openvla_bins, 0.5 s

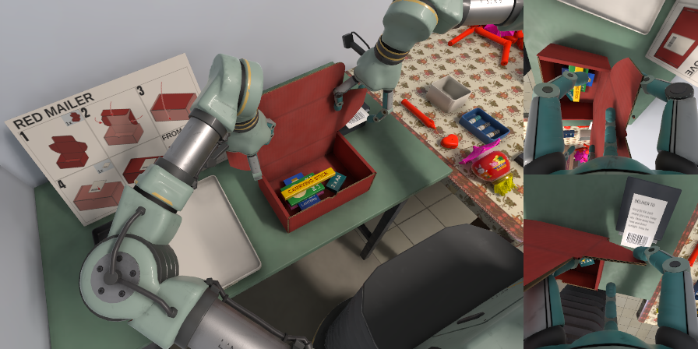R 222 -163 708, -11 43 90, 98 -11 17, 74, tips 0 -45 146, 39 23 146, -38 23 146. L -24 -44 655, 7 34 94, -97 -21 15, 73, tips 0 45 146, 39 -22 147, -38 -23 147. Base. Camera 707, -8 -55 -83

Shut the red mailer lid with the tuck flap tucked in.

120 144 119 149 166 213 133 128 128 128 128 128 128 128 128 128 148 131 125 141 72 50 134 128 128 129 128 128 128 127 128 128 128 128 128
